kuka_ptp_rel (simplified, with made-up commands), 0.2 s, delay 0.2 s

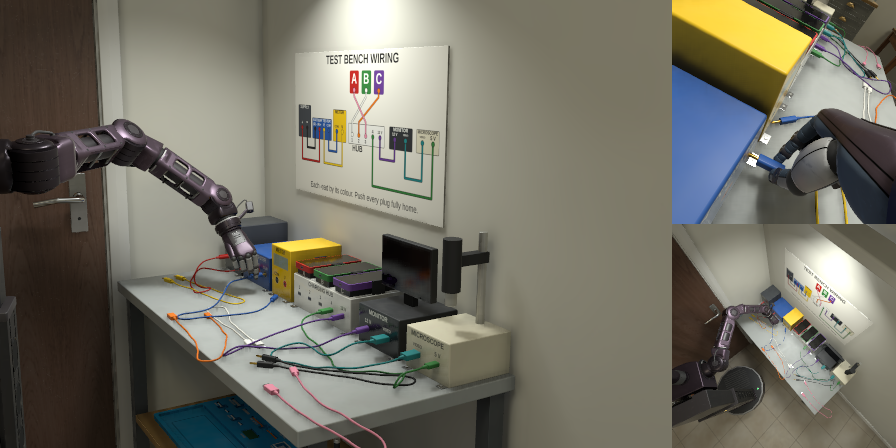R joints 98 29 130 70 20 40 -64, 312 -624 46, 20 -25 -95, -96 -24 -14, 0, tips 11 31 104, 14 49 106, 6 38 53, -9 36 47, -18 35 43. Torso joints 642. Base. Camera -1514 -351 523, 95 -25 -19, -26 -97 0

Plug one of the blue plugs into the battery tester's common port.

PTP_REL {A1 -0.64, A2 0.56, A3 -0.05, A4 -1.82, A5 0.09, A6 1.58, A7 0.68}
SET_thumb({thumb_x 0.9, thumb_y 3.0, thumb_z -2.0})
SET_index({index_x 0.0, index_y -2.6, index_z -1.5})
